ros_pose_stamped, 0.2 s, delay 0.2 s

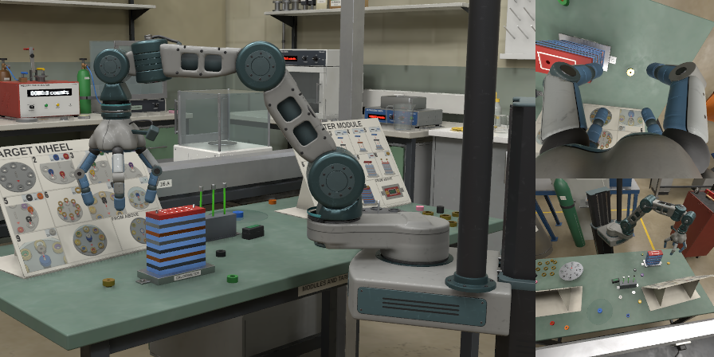R 634 176 1048, -1 -1 -100, 88 48 -1, 100, tips 0 -59 158, 60 0 158, 0 60 158, -60 0 158. Base. Camera -112 1550 1342, 30 -94 -16, -95 -30 1
pose: {position: {x: 0.6344, y: 0.1761, z: 1.0482}, orientation: {x: -0.512, y: -0.859, z: 0.005, w: 0.003}}
gripper: {position: 0.1001}
thumb: {thumb_x: 0.0000, thumb_y: -0.0594, thumb_z: 0.1577}
index: {index_x: 0.0595, index_y: 0.0000, index_z: 0.1579}
middle: {middle_x: 0.0000, middle_y: 0.0596, middle_z: 0.1576}
ring: {ring_x: -0.0598, ring_y: 0.0000, ring_z: 0.1576}
base: {forward: 0.0000, left: 0.0000, turn_left: 0.000}

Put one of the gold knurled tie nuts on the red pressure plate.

pose: {position: {x: 0.6733, y: 0.1946, z: 0.9558}, orientation: {x: -0.408, y: -0.913, z: 0.001, w: 0.002}}
gripper: {position: 0.1007}
thumb: {thumb_x: 0.0000, thumb_y: -0.0596, thumb_z: 0.1577}
index: {index_x: 0.0601, index_y: 0.0000, index_z: 0.1576}
middle: {middle_x: 0.0000, middle_y: 0.0595, middle_z: 0.1577}
ring: {ring_x: -0.0594, ring_y: 0.0000, ring_z: 0.1576}
base: {forward: 0.0002, left: 0.0000, turn_left: 0.000}
